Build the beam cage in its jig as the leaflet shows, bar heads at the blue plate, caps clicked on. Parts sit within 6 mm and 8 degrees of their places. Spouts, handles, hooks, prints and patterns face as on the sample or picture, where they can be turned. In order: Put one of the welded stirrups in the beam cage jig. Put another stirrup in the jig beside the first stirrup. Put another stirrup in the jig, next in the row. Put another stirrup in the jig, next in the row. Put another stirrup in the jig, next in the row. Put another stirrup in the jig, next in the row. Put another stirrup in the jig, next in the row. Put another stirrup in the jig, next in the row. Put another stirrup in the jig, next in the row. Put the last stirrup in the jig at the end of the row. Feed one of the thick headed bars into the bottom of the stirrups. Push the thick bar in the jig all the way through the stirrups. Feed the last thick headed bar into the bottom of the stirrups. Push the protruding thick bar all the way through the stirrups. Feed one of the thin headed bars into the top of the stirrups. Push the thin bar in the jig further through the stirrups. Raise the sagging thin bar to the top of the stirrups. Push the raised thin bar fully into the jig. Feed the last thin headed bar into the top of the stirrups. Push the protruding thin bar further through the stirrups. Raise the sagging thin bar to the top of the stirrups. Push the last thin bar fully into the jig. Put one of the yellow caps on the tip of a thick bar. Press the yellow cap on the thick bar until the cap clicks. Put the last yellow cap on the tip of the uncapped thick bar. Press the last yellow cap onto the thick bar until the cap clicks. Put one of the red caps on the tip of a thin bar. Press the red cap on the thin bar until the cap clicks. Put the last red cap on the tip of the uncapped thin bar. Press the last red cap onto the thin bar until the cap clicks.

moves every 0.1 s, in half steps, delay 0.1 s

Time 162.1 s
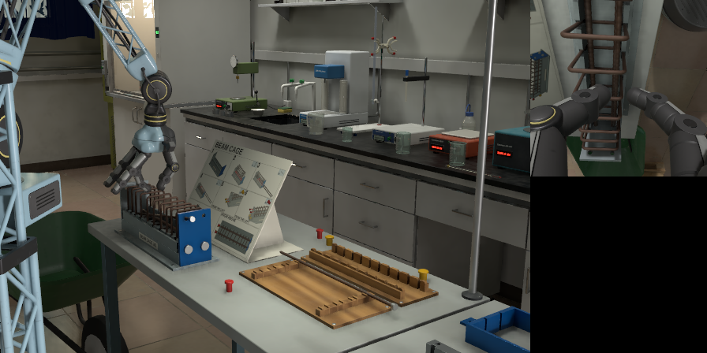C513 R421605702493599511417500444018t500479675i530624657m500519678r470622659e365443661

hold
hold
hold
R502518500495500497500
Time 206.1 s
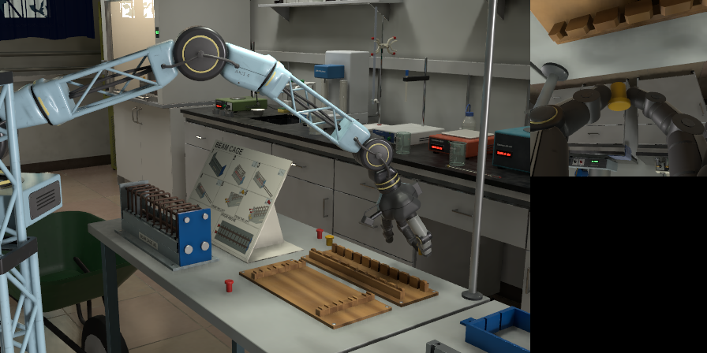C513 R594623640548588506471509595015t500480676i530617664m500518678r470614666e461504620

R450380525479484496500r500497502
R438386529477484496500
R427392537477484498500
R420400543477484498500
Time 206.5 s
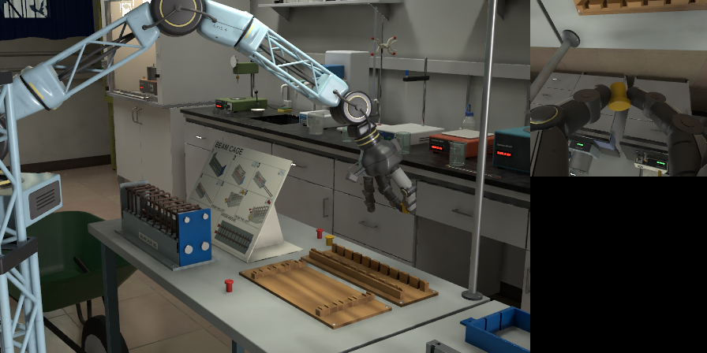C513 R583601645550586500461523589015t500480676i530613667m500518678r470611667e451487626

R415408546475484498500
R408416551476486500500e408424565
R402424554476486500500e404432564
R398432555476486500500e402438556
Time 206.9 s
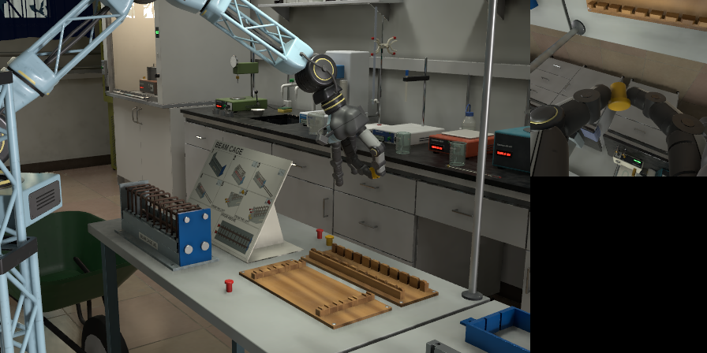C513 R564582655552585492452538579015t500480676i530612667m500518678r470611668e432468638

R396440557476486502500e403446550
R395446559476486502500e405452545
R395454561476486502500e408458541
R393460562478486502500e411464536
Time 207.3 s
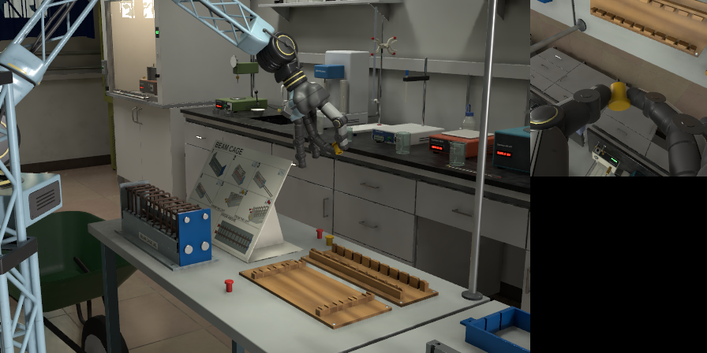C513 R542569667554583484443550565015t500480676i530612667m500518678r470611668e411455648

R390466564476486502500e414470532
R388470567476486502500
R386476569476486502500
R386482569474488505500
